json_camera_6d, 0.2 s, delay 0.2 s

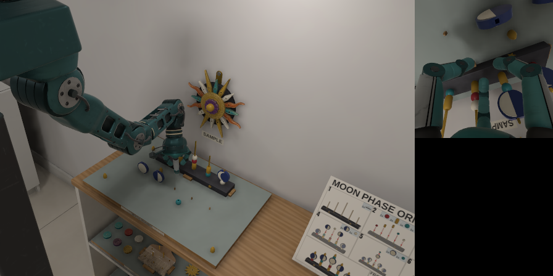R -118 105 1334, -1 68 74, -9 -73 67, 35, tips 0 -26 152, 22 13 152, -22 13 153. Base. Camera 952, 8 -81 -58
{"arm": {"position": [-0.118, 0.105, 1.334], "rotation": [-0.996, 0.060, -0.071, -0.093, -0.733, 0.674], "gripper": 0.035, "thumb": [0.000, -0.026, 0.152], "index": [0.022, 0.013, 0.152], "middle": [-0.022, 0.013, 0.153]}, "base": [0.000, 0.000, 0.000]}

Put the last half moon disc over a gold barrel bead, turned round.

{"arm": {"position": [-0.135, 0.106, 1.354], "rotation": [-0.901, -0.309, 0.304, 0.433, -0.652, 0.623], "gripper": 0.035, "thumb": [0.000, -0.026, 0.152], "index": [0.023, 0.013, 0.152], "middle": [-0.023, 0.013, 0.153]}, "base": [0.000, 0.000, 0.000]}
